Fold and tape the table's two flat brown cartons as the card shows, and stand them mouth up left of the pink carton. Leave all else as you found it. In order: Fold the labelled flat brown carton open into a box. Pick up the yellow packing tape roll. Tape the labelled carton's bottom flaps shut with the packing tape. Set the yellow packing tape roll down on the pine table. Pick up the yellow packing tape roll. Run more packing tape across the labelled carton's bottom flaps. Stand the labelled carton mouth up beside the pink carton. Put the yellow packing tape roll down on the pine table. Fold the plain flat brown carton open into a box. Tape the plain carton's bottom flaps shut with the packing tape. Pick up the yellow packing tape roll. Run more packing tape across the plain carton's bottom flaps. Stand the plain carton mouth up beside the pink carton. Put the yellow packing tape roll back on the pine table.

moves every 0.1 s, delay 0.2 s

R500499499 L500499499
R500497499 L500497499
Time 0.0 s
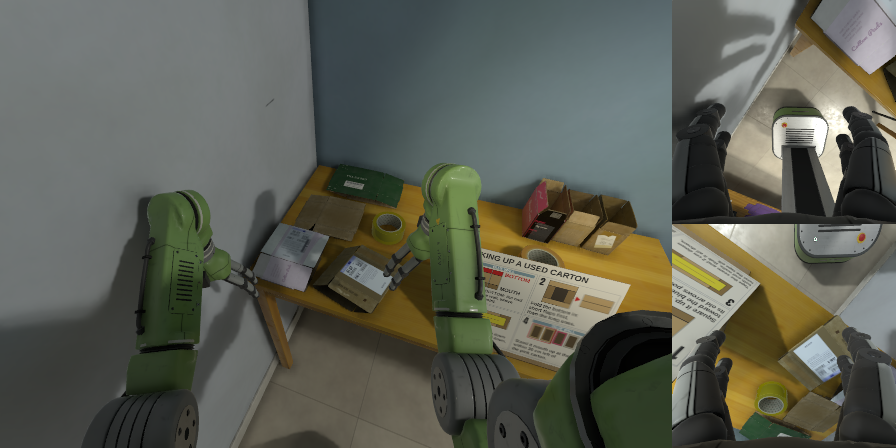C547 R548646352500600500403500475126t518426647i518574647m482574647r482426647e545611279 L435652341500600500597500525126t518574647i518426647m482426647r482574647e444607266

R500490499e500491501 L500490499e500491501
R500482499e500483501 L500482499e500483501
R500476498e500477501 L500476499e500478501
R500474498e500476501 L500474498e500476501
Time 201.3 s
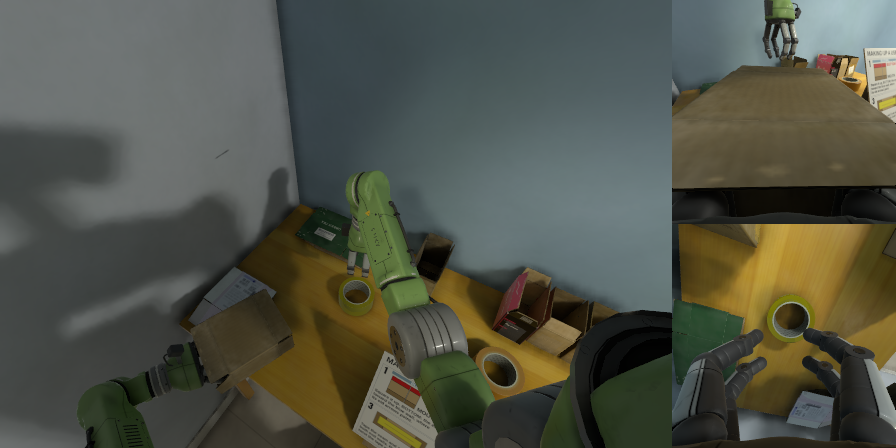C547 R516666374500600500479500402044t519470647i518529647m482530647r482470647e534615299 L444674322583518553554499416106t518559650i518436650m482434650r482552650e443637236

Lt501534485r500553474
Li500452469r500551472 B500499501
Li500452469r500550470 B500498504
Lr500550469 B500497508
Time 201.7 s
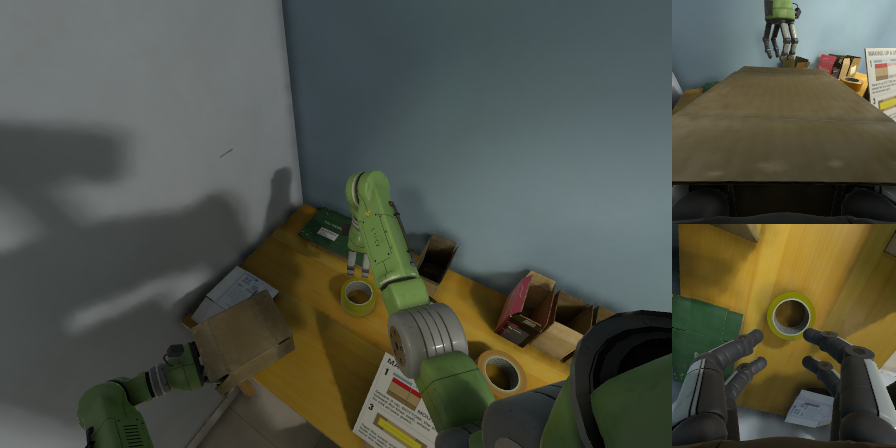C547 R516666374500600500479500402044t519470647i518529647m482530647r482470647e534615299 L444674322583518553554499416107t518561649i518438652m482438651r482560650e443637236

Li500452471 B501495511
Lm500451469 B501494513
Li500452471 B500495513
B500496511
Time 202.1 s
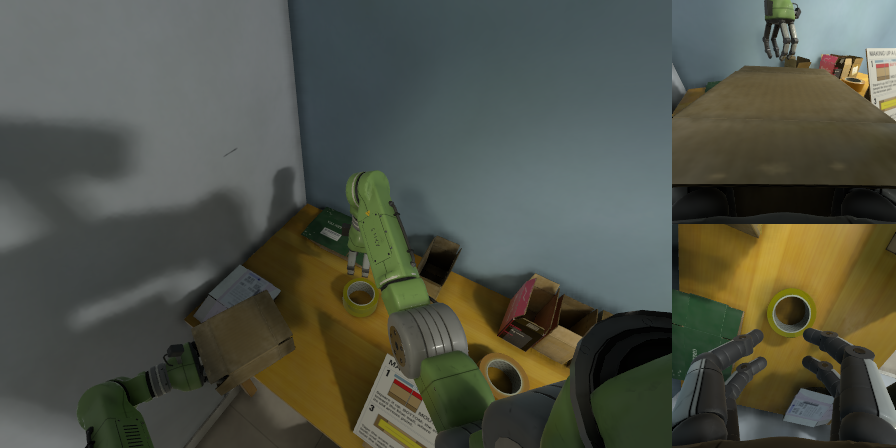C547 R516666374500600500479500402044t519470647i518529647m482530647r482470647e534615300 L444674322583518553554499416107t519562649i518439651m482438651r482561651e443637237

Li500451470 B500497507
Lt500531486
hold
Li500450469
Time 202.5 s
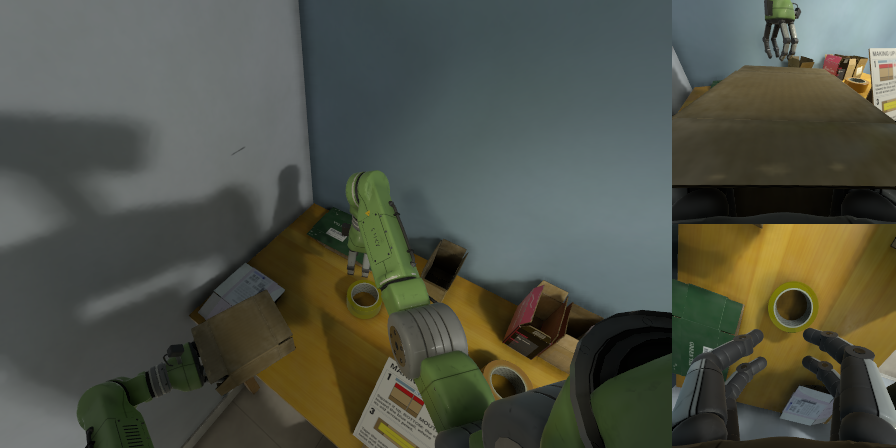C547 R516666374500600500479500402044t519470647i518529647m482530647r482470647e534615299 L444674322583518553554499416107t518562649i518439651m482438651r482561651e443637236

hold
hold
hold
R501524499500499500500 Lt501531487
R501545499500498500500
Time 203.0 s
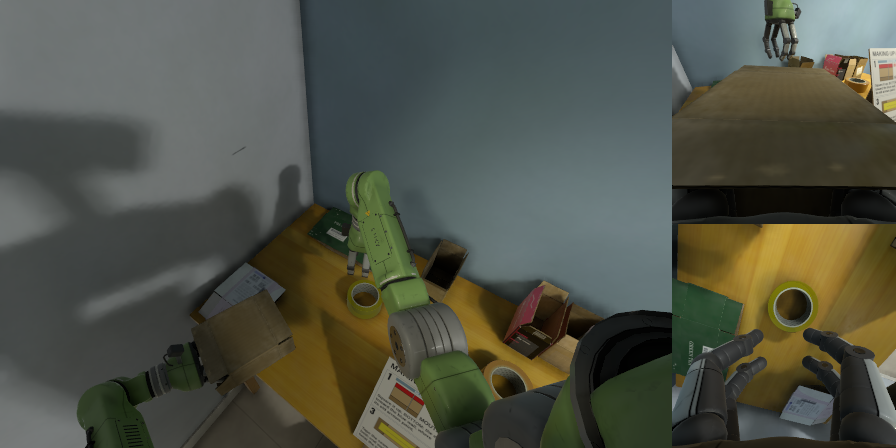C547 R516666374500600500479500402044t519470647i518529647m482530647r482470647e534615299 L444674322583518553554499416107t518561649i518439651m482438651r482561651e443637236

R501534499
R500510499
R500500499501500500500
hold
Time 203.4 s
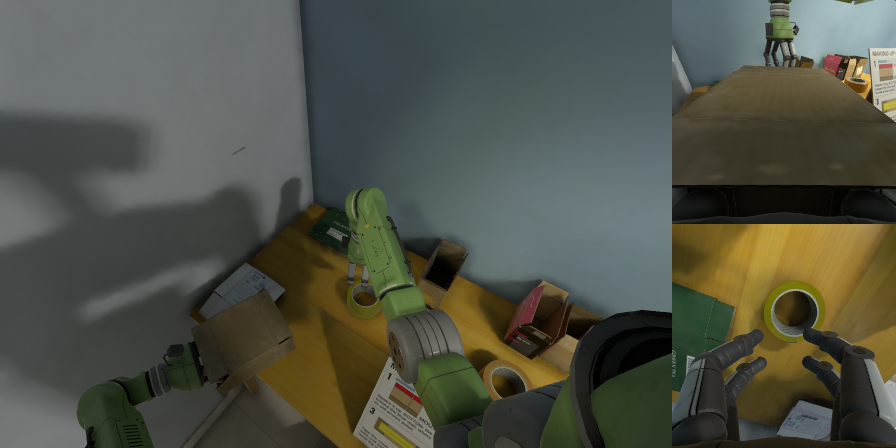C547 R516679374500600499480499402044t519470647i518530647m482530647r482470647e534620299 L444674322583518553554499416107t518561649i518439651m482438651r482561651e443637236

hold
hold
Lt501531486
hold
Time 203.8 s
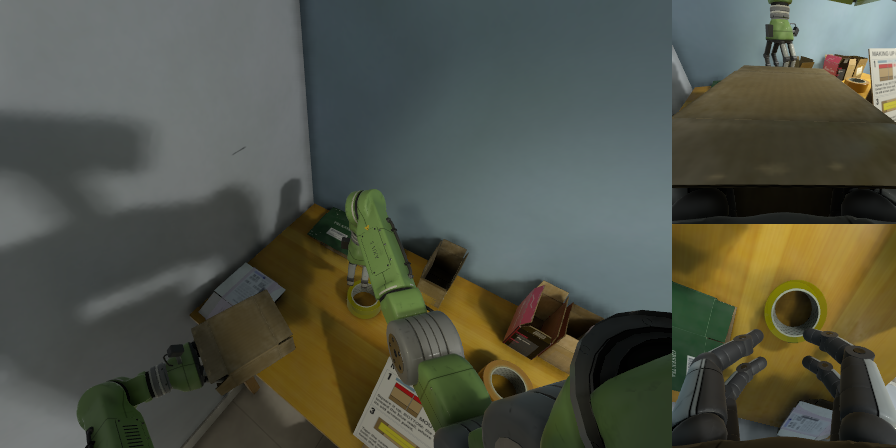C547 R516679374500600500480500402044t519470647i518530647m482530647r482470647e534620299 L444674322583518553554499416107t518561649i518439651m482438651r482561651e443637236

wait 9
R513520505
R523541511
R519548509
R510544504
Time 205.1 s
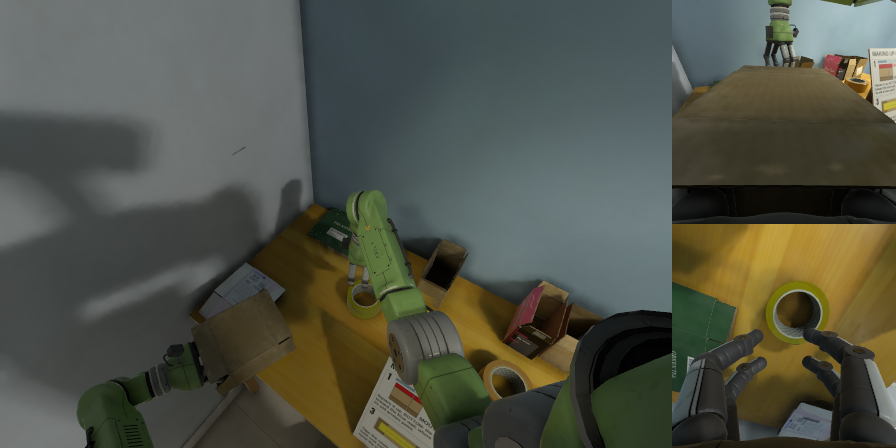C547 R520685376500600499480500402044t519470647i518530647m482530647r482470647e536623301 L444674322583518553554499416107t518561649i518439651m482438651r482561651e443637237

R504533500
R501518499t500503500i500496500m500497500r500503500
R500507499t500506500i500494500m500495500r500505500
Rr500505500
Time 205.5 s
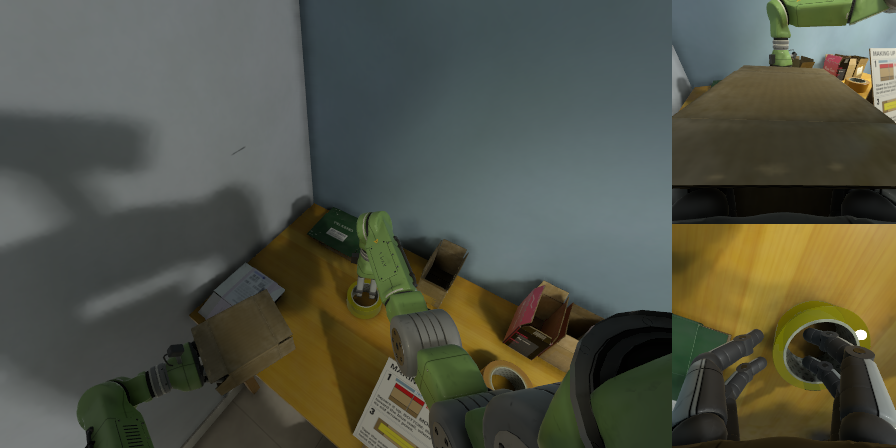C547 R523701377500600499480499402044t519470647i518530647m482530647r482470647e536625302 L444674322583518553554499416107t518561649i518439651m482438651r482561651e443637236

Rt500506500i500494500m500495500r500505500
Rt500506500i500494500m500495500r500505500
Rt500506500i500494500m500495500r500505500
Rt500506500i500494500m500495500r500505500
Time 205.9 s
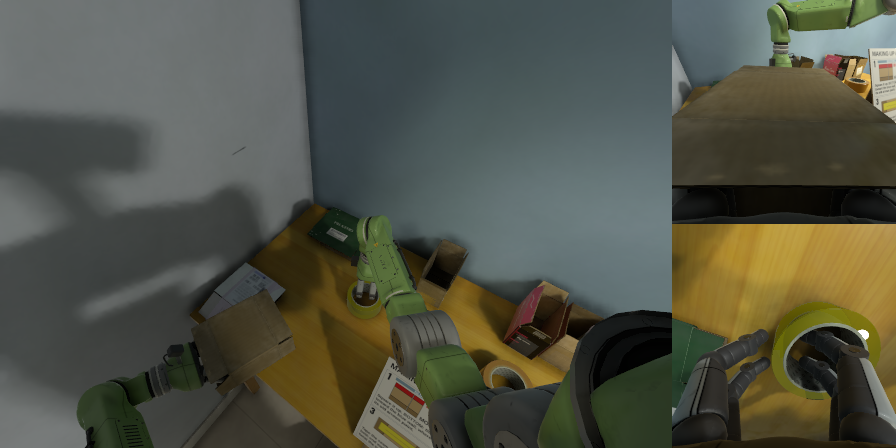C547 R523703377500600500480500402030t519477647i518523647m482524647r482476647e536626302 L444674322583518553554499416107t518561649i518439651m482438651r482561651e443637237

Rt500505500i500494500m500495500r500505500
Rt500505500i500494500m500495500r500505500
R500499499t500501500i500497500m500495500r500505500
Ri500499499m500495500r500505500
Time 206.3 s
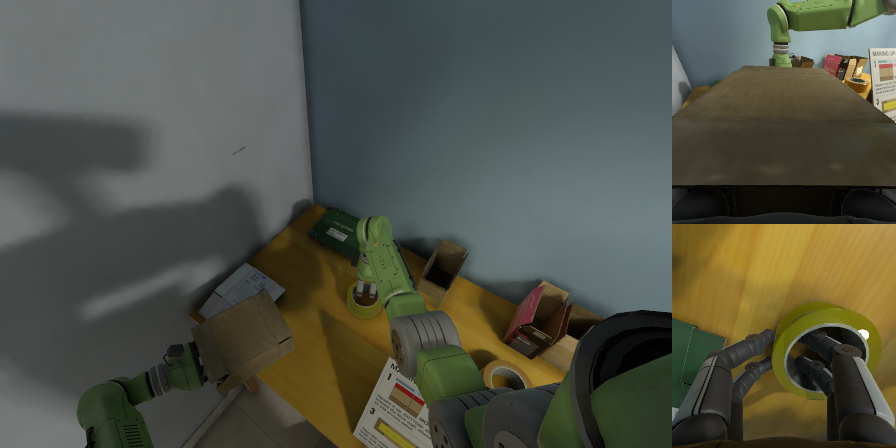C547 R523703377500600500480500402017t519484647i518517647m482519647r482482647e536626302 L444674322583518553554499416107t518561649i518439651m482438651r482561651e443637236

Rm500495500r500501500
Rt500507497i500489496m500492497r500508497
Rt500520491i500471486m500475487r500526487
Rt500526487i500464480m500468481r500535480 Lt501531487
Rt500524488i500466481r500533481
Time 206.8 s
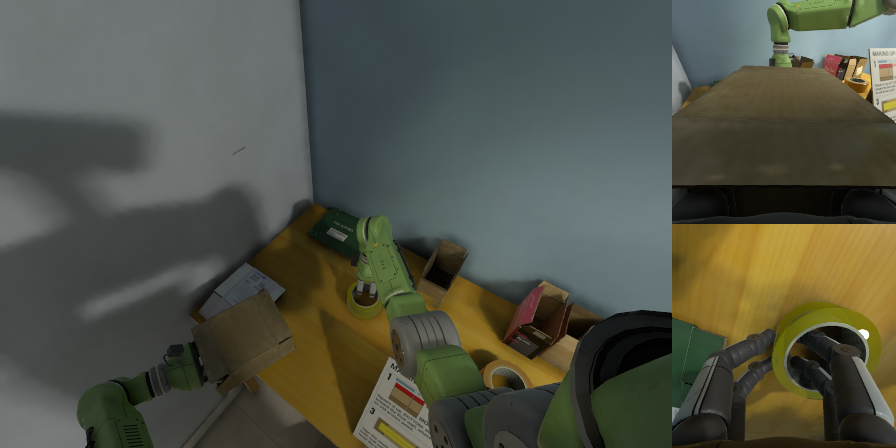C547 R523703377500600500480500402014t519485647i518515647m482514647r482484647e536626302 L444674322583518553554499416107t518561649i518439651m482438651r482561651e443637236

R500498499r500532482
R500493499
R500486499
R499473498500501500500
R496463495499504500500
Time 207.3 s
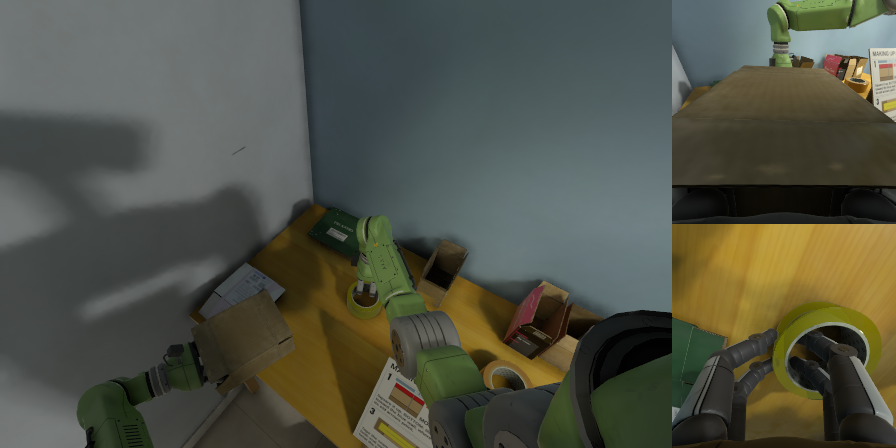C547 R523701377500600500480500402011t519486646i518514646m482513646r482486646e536626302 L444674322583518553554499416107t518561649i518439651m482438651r482561651e443637236

R487461487496516502500t499526486i500463478m500465479r500535479 Lt501531486
R476464478493529503500t499529484i500460474m500462475r500539475 L500499499501500499500
R467467471492535503500t499531481i500456469m500459471r500542471 L500499500503500496500
R463468466491537503500 L501498500505500492500
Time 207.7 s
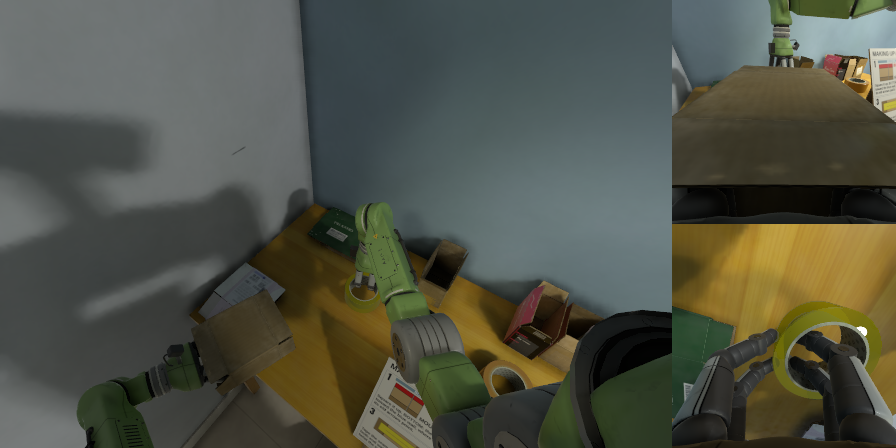C547 R521689375498600499470498405011t519487646i518513646m482513646r482486646e536624299 L444674322583518553554499416107t518561649i518439651m482438651r482561651e443637236

R463470465491537504500 L501498500506501490500
R464472467491536504500m500458471 L501498500506501490500
R466474468491536504500 L502498501507500490500
R469476470492534504500 L502498501506500491500
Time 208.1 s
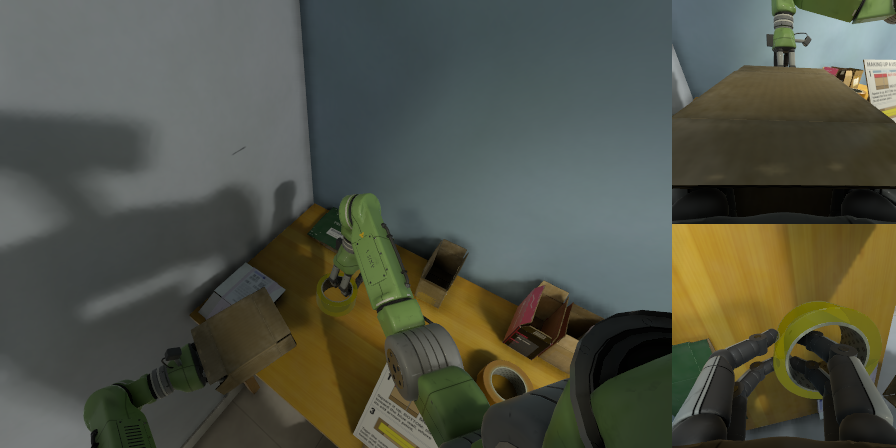C547 R504673359489599490421485440010t519487646i518514646m482513646r482487646e533624292 L445673322585504553553499415107t518561649i518438651m482438651r482561651e440638240

R481484480494522503500 L501498500504500494500
R493493492e500497500
Re500497502 L501500499500500500500
hold
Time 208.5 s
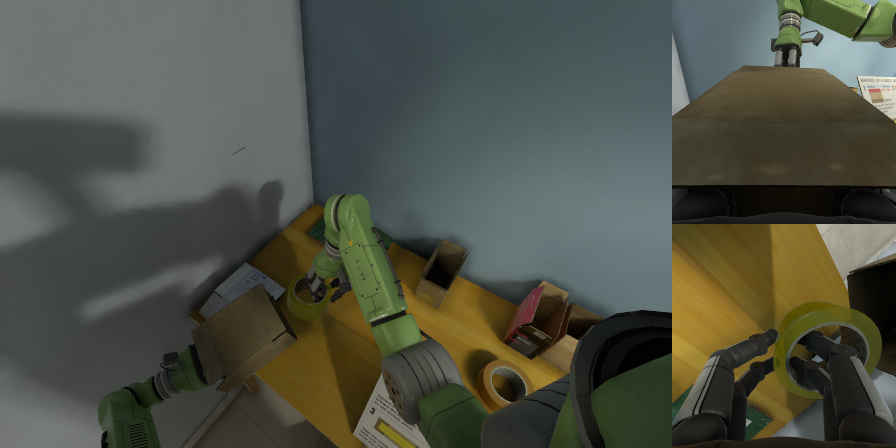C547 R493665350481597488405478476010t519487646i518514646m482513646r482487646e532624288 L445672323584490553553499415107t518561649i518438651m482438651r482561651e438638242

hold
hold
R501499498500500501500 L501498498
L502498498
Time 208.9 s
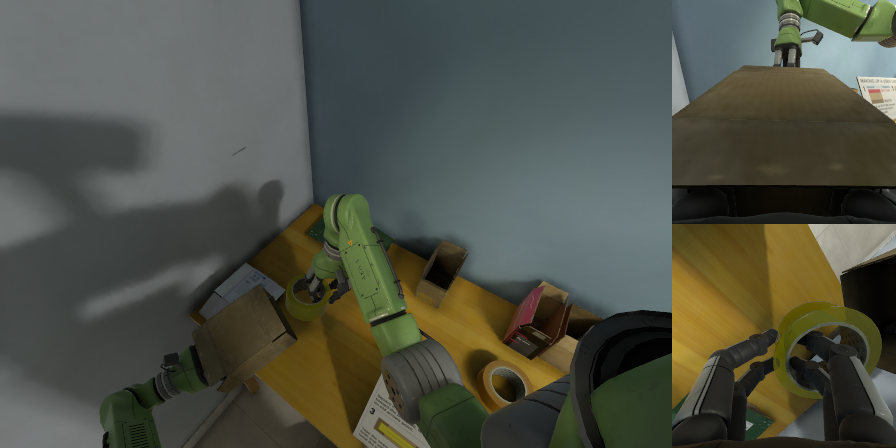C547 R493666349480597487405478476010t519487646i518514646m482513646r482487646e532624288 L445673323584491553553499415107t518561649i518438651m482438651r482561651e438639242

hold
hold
hold
hold
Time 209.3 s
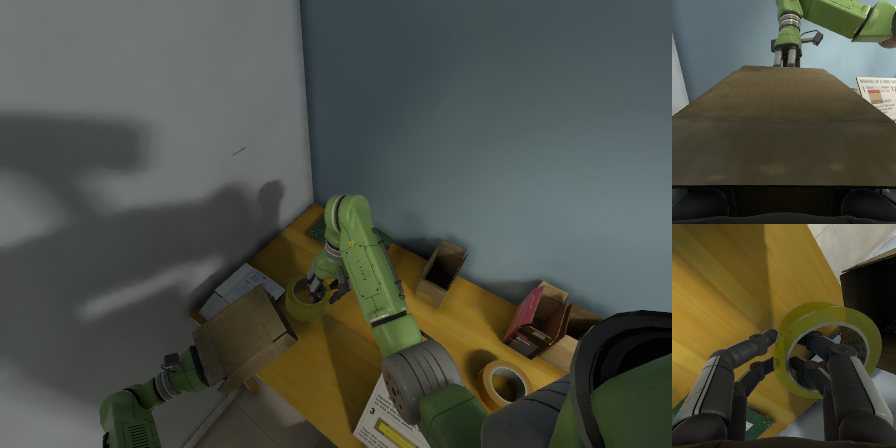C547 R493666349480597487406477477010t519487646i518514646m482513646r482487646e532625288 L445672323584491553553499415107t518561649i518438651m482438651r482561651e438639242

Lt501531487
hold
hold
hold
hold
hold
hold
Rm501458470
Lt501531486
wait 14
Rt499530483i501456470r501541472
hold
Lt501531487
hold
hold
hold
Ri501456469m501458469r501541471
hold
hold
hold
Lt501531486
hold
hold
hold
hold
hold
hold
Ri501456470m501458469r501541472
R500499499
R492503493
R483508486
R480511483
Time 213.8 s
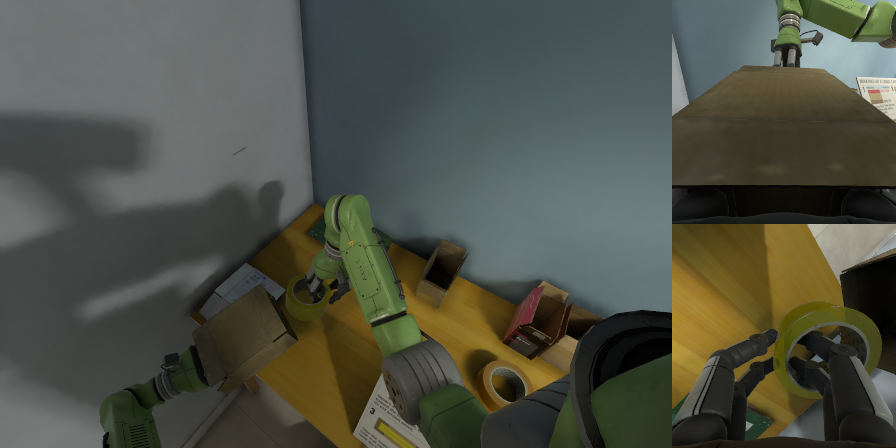C547 R492666349480597487406477477010t519487646i518514646m482513646r482487646e532625287 L445672323584491553553499415107t518561649i518439651m482438651r482561651e438639241

R483510484
R490501487
R496490492
R498485495 L501499499
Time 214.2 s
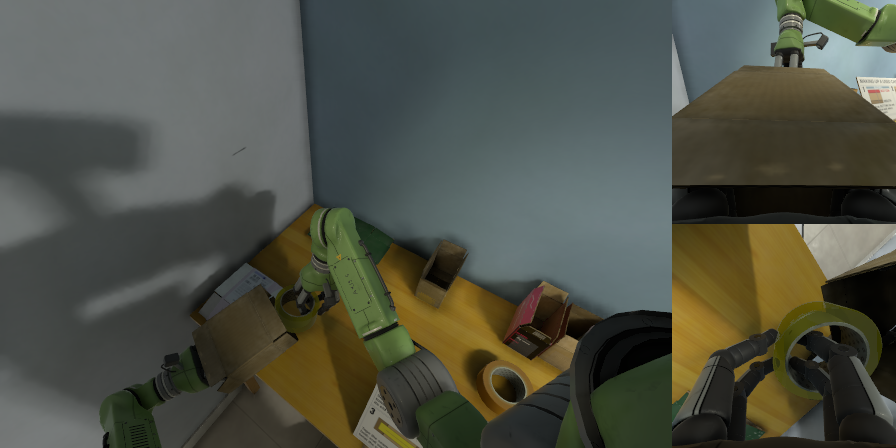C547 R485671343480597487406477476010t519487646i518514646m482513645r482487646e530629284 L445672323584491553553499415107t518561649i518439651m482438651r482561651e438639242

R500486496
R511491501
R524497506 Lt501531487
R534500499i501456470m501458469r501541472
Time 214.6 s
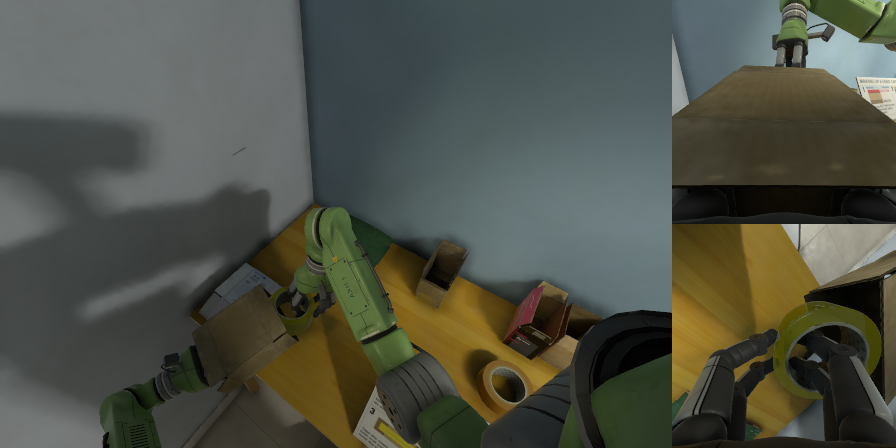C547 R483666341480597487406477476010t519487646i518514646m482513645r482487646e530627283 L445672323584491553553499415107t518561649i518439651m482438651r482561651e438639242

R539499485i501456470m501458469r501541472
R535499469i501456470m501458469r501541472
R527499459i501456470m501458469r501541472 L501499498
R515502457i501456470m501458469r501541472
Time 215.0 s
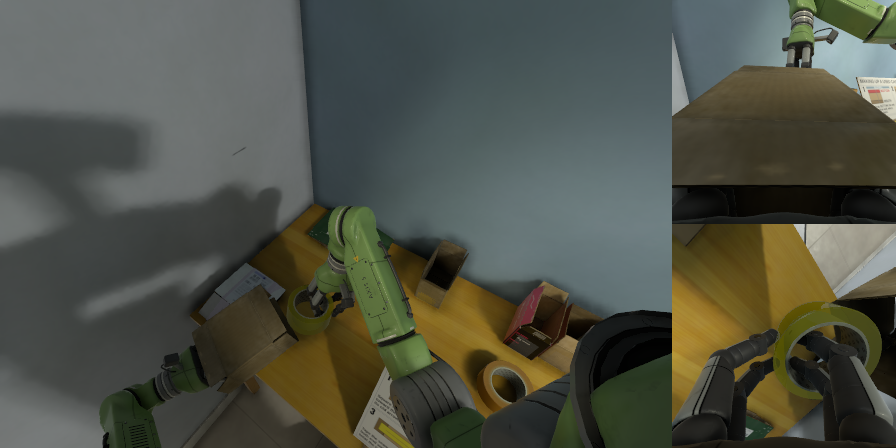C547 R498665338479597487406477477010t519487646i518514646m482513645r482487646e538627273 L445672322584491553553499415107t518561649i518439651m482438651r482561651e438639241

R504504460i501456470m501458469r501541472e512496464 Le500501500
R494505473i501456470m501458469r501541472e507497478
R488505487i501456470m501458469r501541472e501501494 Lt501531486
R487503504i501456470m501458469r501541472
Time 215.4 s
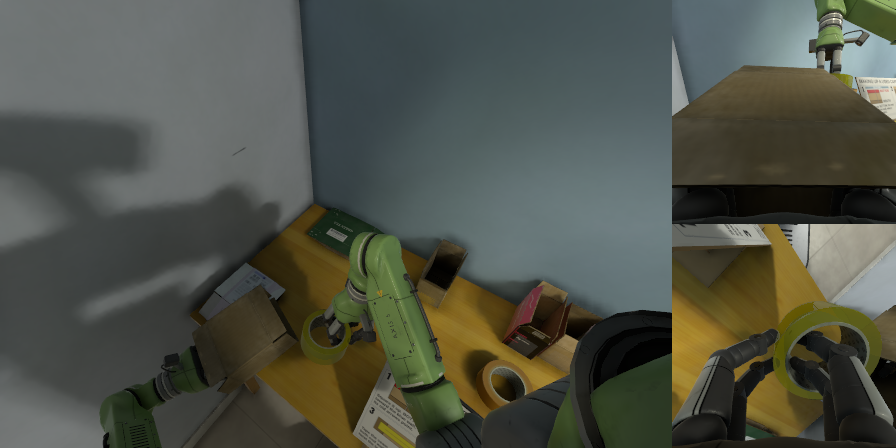C547 R503667321479597488406477477010t519487646i518514646m482513645r482487646e543627260 L445673323584491553553499415107t518561649i518439651m482438651r482561651e438640242

R489499518i501456470m501458469r501541472
R487498528501495501500i501456470m501458469r501541472
R483498533502490502500i501456470m501458469r501541472
R475499530503488502500i501456470m501458469r501541472
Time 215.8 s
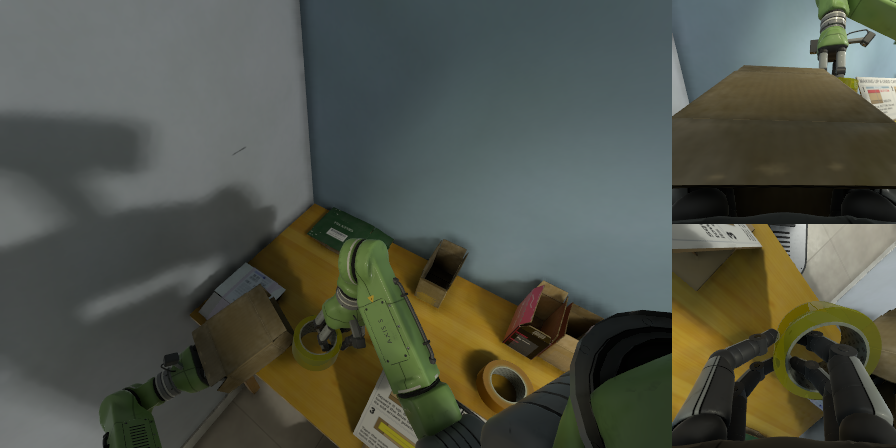C547 R498667325480597487406477476010t519487646i518514646m482513645r482487646e539627267 L445672323584491553553499415107t518561649i518439651m482438651r482561651e438639241

R469501524504487502500i501456470m501458469r501541472
R468502514503491502500i501456470m501458469r501541472
R470502505i501456470m501458469r501541472
R475503496i501456470m501458469r502541472
